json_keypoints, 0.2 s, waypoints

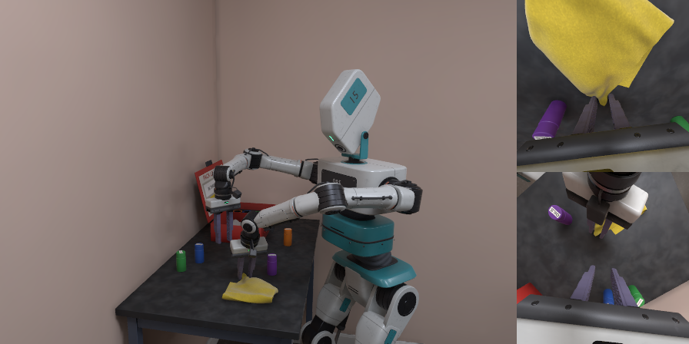R 532 -196 137, 0 1 -100, 99 13 0, 38. L 486 -103 18, -7 -37 -93, 98 -18 0, 28. Base. Camera 1053 1092 669, -45 -87 -19, -89 46 0
{"right": {"points": [532.3, -196.5, 256.9, 503.6, -199.5, 136.9, 560.9, -191.9, 136.9]}, "left": {"points": [494.6, -58.7, 128.5, 510.1, -107.8, 17.5, 462.5, -99.1, 17.5]}, "base": [0.0, 0.0, 0.000]}

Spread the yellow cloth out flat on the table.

{"right": {"points": [533.0, -196.9, 256.8, 504.1, -199.8, 136.8, 561.4, -192.3, 136.8]}, "left": {"points": [494.3, -59.1, 124.7, 505.1, -107.0, 13.5, 467.4, -100.0, 13.5]}}
